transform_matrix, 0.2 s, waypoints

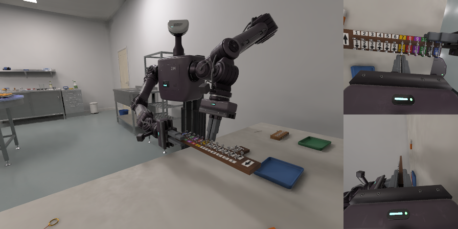R 467 382 83, 17 99 0, -5 1 -100, 12. L 414 469 102, 26 -4 -96, -16 -99 0, 2. Camera 849 722 295, -69 -69 -23, -70 71 -2
right matrix: 0.984 -0.045 0.171 0.467 -0.171 0.012 0.985 0.382 -0.046 -0.999 0.004 0.083; gripper: 0.012
left matrix: 0.952 -0.164 0.260 0.414 -0.159 -0.986 -0.040 0.469 0.263 -0.004 -0.965 0.102; gripper: 0.002

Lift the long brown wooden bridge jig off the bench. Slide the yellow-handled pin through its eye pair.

right matrix: 0.984 -0.046 0.170 0.467 -0.170 0.018 0.985 0.382 -0.048 -0.999 0.010 0.084; gripper: 0.000
left matrix: 0.951 -0.164 0.261 0.419 -0.159 -0.986 -0.040 0.467 0.264 -0.004 -0.964 0.102; gripper: 0.004
